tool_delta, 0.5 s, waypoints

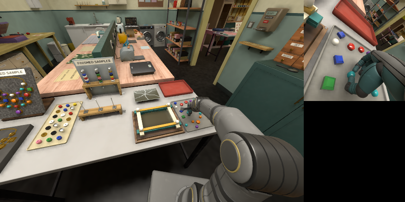R 243 520 449, 0 100 0, 21 0 98, 5, tips 14 25 90, 15 50 92, 5 37 62. Base. Head 8 42. Camera 528, 0 68 74, 100 0 0

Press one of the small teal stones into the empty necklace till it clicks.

R499489463500500507495t501507498i501494497m500500495 B500500500
